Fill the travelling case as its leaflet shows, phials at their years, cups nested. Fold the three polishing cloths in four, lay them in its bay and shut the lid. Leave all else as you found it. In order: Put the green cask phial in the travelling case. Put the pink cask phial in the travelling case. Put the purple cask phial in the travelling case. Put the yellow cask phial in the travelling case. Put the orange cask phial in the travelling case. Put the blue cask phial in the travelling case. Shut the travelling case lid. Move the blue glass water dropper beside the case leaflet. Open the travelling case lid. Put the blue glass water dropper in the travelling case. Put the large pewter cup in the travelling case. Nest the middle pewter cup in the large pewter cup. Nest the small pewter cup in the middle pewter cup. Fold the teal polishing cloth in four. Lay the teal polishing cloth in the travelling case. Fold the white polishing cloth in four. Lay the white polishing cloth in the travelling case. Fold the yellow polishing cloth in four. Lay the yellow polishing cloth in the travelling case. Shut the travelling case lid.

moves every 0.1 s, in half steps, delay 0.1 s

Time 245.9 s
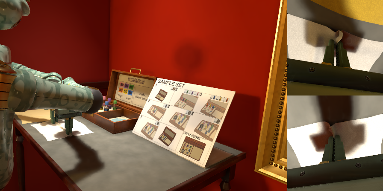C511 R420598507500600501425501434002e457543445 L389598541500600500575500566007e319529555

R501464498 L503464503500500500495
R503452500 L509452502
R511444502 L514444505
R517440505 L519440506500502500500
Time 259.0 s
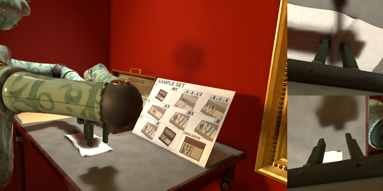C511 R467577432500600500424500436046e491525364 L446598486500600500557500418030e397531538

hold
L497504500500500500495
hold
hold
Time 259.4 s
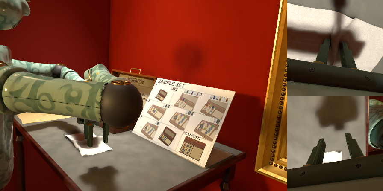C511 R467577432500600500424500436046e491525364 L446598486500600500557500418025e397531538

hold
L500504500499500502495
hold
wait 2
L498504499500500500495
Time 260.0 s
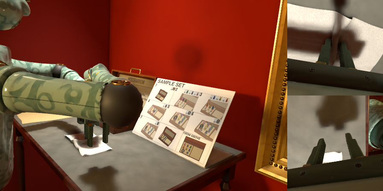C511 R467577432500600500424500436046e491525364 L446598486500600500557500418020e397531538

hold
hold
hold
L498504499500500500492
L498504499500500500492
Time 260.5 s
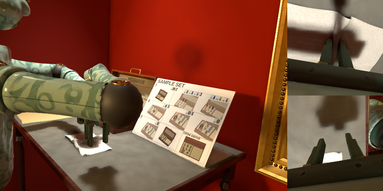C511 R467577432500600500424500436046e491525364 L446598486500600500557500418010e398531538

L497504500500500500495
L497504500500500500495
L500504500500500500495
hold
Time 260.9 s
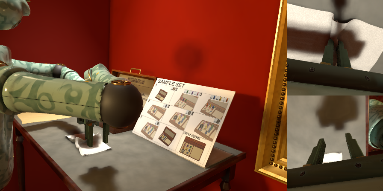C511 R467577432500600500424500436046e491525364 L446598486500600500557500418009e397531538

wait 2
L498492499
L498478499
L498460499
L498448499
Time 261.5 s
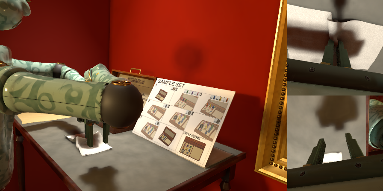C511 R468577433500600500424500436046e491525364 L446595486500600500557500418009e398530538

L499436502
L500426500
L500424500
L500426503500498500500
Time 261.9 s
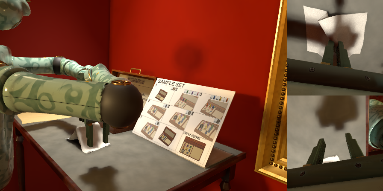C511 R468577433500600500424500436046e491525364 L446581486500600500557500418009e397522539

L501432508500490500500
L502438513499482502500
L504444517499476502500
L507448519500474500500
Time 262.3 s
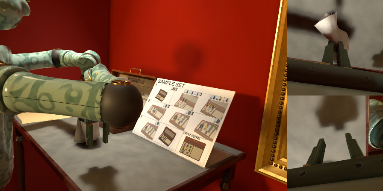C511 R467577432500600500424500436046e491525364 L446567488500600500565500424009e396513540

L506450521500474500500
L507452522500474500500
L507458525500472500500
L507468528501472498500
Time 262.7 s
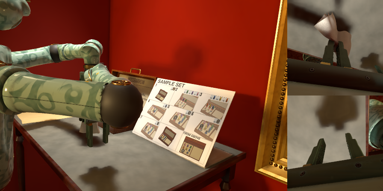C511 R467577432500600500424500436046e491525364 L448555493500600500580500440009e393506540

L508480531501474498500
L508486534501474498500
L509490535500474497500
L511492536501474496500
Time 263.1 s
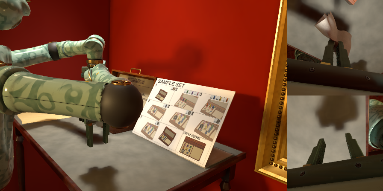C511 R468577432500600500424500436046e491525364 L450552501501600500591499458009e391505542

L511496536503474497500
L510494538503472497500
L508494536500474497500
L508494536500474497500
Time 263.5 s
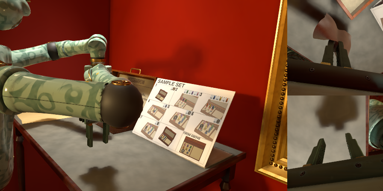C511 R468577432500600500424500436046e491525364 L453551509503600501597497477009e388505543

L511496536503474497500
L511494536503472497500
L509494535500474497500
L508494536500474497500
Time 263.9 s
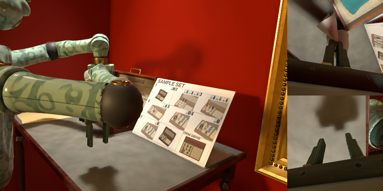C511 R468577432500600500424500436046e491525364 L455550516505600503600495497003e387505544

L508494536503474497500
L510494538503474497500
L511494539500474497500
L515496540500472497500
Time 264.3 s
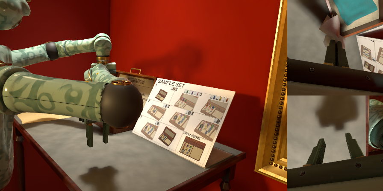C511 R468577432500600500424500436046e491525364 L458549525506600505598493516003e386505545

L521498543502474494500
L526500547504474493500
L532502552502474491500
L538502554504476490500
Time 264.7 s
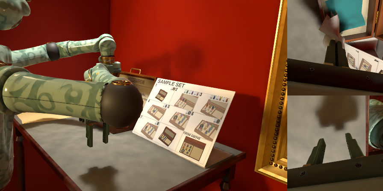C511 R467577432500600500424500436046e491525364 L463549535509599507593489536003e388506544

L540502554504476490500
L540504554504476490500
L539504553504476490500
L537502551504476490500
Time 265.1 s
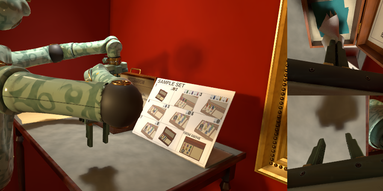C511 R468577432500600500424500436046e491525364 L471550545514598511585483550003e391507542

L531502543504480490500
L526502537502484491500
L520500526502488494500
L514500518503492497500
